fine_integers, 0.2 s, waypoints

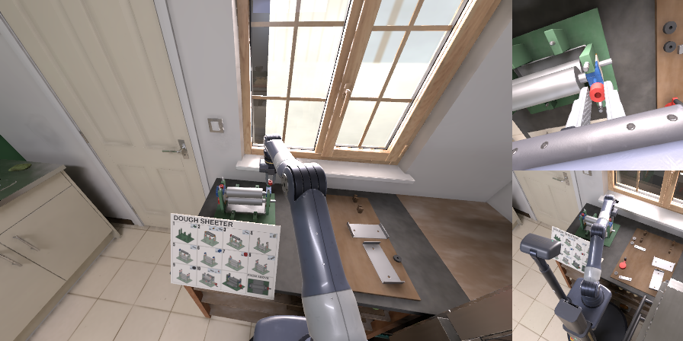R 683 158 220, -1 -1 -100, 4 -100 1, 21. Base. Camera 28 164 798, 78 8 -61, 10 -99 0
68315,15846,22044,31337,566,-86,2084,0,0,0

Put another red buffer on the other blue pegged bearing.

68262,16577,20668,31369,553,-78,1047,-3,4,2
